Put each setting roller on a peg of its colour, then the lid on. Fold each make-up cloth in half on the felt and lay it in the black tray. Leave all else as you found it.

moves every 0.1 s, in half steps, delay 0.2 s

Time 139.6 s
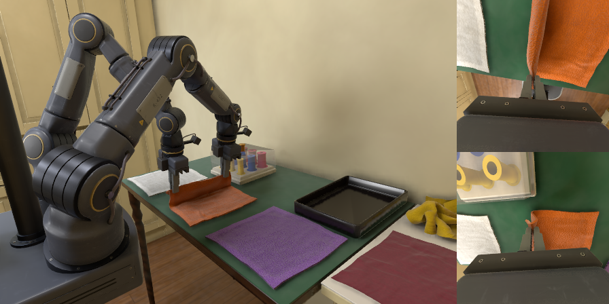C515 R491587491488598515559519422004e468488423 L451587462489598515559518422004e409468458

R520506472513500510500 L520506472514500508500
R518508471514500508500 L518510471511500509500
R518512471511500509500 L518512471511500509500
R518512474511500509500 L518512474511500509500
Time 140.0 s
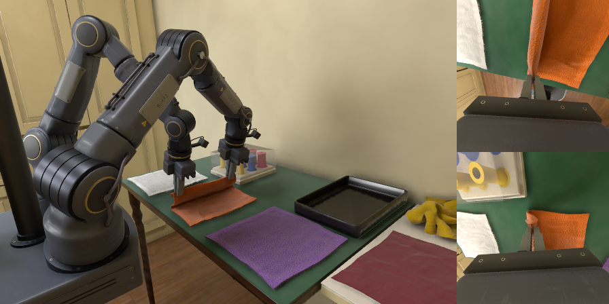C515 R496588485482596523558529424004e475486415 L455587456483596523558529424004e415471450

R517512475511500509500 L517512475512502507500
R515508478511502506500 L515510478509500505500
R508504486506502505500 L508506483506500505500
R505502491503500502500 L505502491
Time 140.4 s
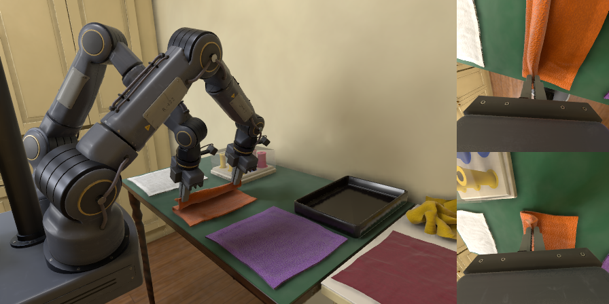C515 R500590479476592531556539426004e482488408 L459590451477592531555538426004e422477442

L500502497502500501500
R498500499 L498500499
hold
hold
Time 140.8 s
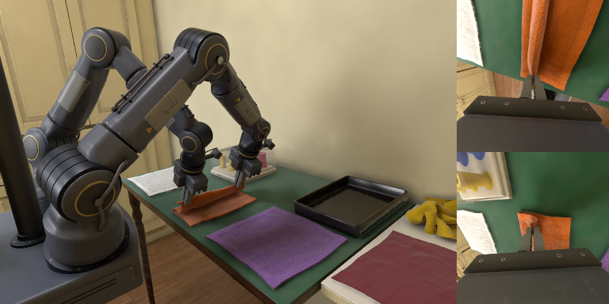C515 R502591477474591534554542428004e485489405 L461591448475591533555542427004e424480439

hold
R497498500
R496498502
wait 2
R497500500502500501500
hold
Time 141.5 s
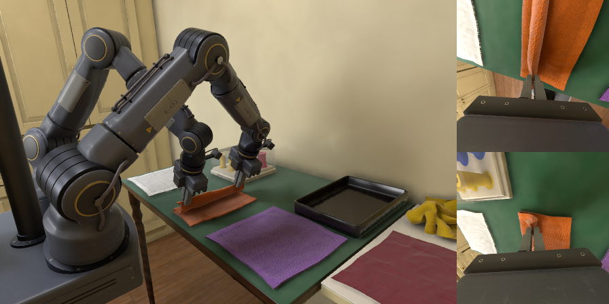C515 R501591477474591534554542427004e485489406 L461591448475591533555542427004e424480439

hold
R498500499 L498500499502500501500
R500500497502500501500 L500502497503500502500
R504504495506500502500 L501506496505500504500
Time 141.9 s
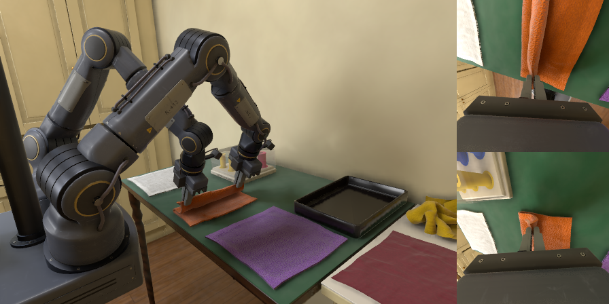C515 R501592477474590534554543428004e485489405 L461591448475591533555542428004e424480439

R505506494507500503500 L502508494506500505500
R505508491506500505500 L503510493507500503500
R503508493506500505500 L502510494507500503500
R503508493509500505500 L502510494506500505500
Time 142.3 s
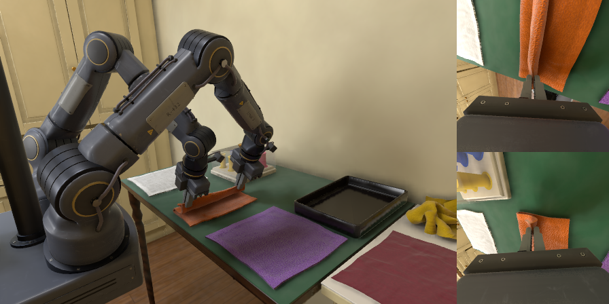C515 R502593476472589537553546429004e487490404 L462592447472589537553546429004e426482437

R505508494509500505500 L503510493506500505500
R503508493506500505500 L503510493506500505500
R503506493506500505500 L502508494506500505500
R502504494 L501506496505500504500
